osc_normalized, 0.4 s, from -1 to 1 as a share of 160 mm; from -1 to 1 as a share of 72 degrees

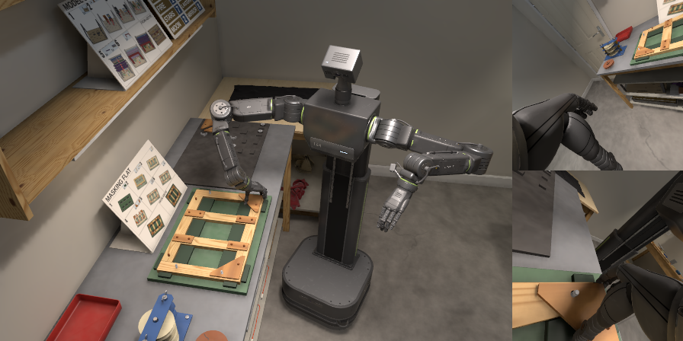R 326 -260 49, 1 2 -100, -92 39 0, 76, tips 13 -8 104, 18 80 105, 4 83 105, -10 76 102, -23 77 91. L 421 331 284, 0 0 -100, -96 26 0, 81, tips 13 10 103, 18 -89 104, 3 -90 105, -11 -90 102, -24 -88 86. Base. Camera 1483 504 1243, -67 -44 -60, -52 85 -3

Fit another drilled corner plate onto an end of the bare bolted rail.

[0.000, 0.000, 0.000, 0.001, 0.003, 0.001, -0.96, -0.005, -0.094, -0.018, 0.013, 0.066, -0.004, -0.016, 0.055, -0.001, 0.000, 0.014, 0.000, 0.000, 0.013, -0.009, 0.000, 0.000, 0.000, 0.000, 0.000, 0.000, -1.00, 0.000, 0.000, 0.000, 0.000, 0.000, 0.000, 0.000, 0.000, 0.000, 0.000, 0.000, 0.000, 0.000, 0.000, 0.000, 0.000, 0.000, 0.000]
